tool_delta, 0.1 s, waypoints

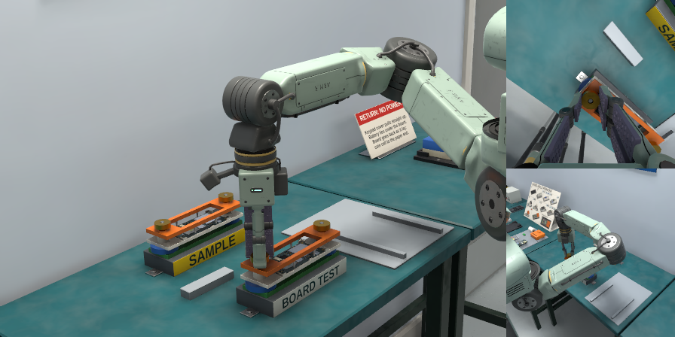R -11 518 1082, 0 100 0, 0 0 100, 27. Base. Camera 616, -1 33 94, 100 4 0

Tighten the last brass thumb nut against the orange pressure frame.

R500500500500500587490 B500500500
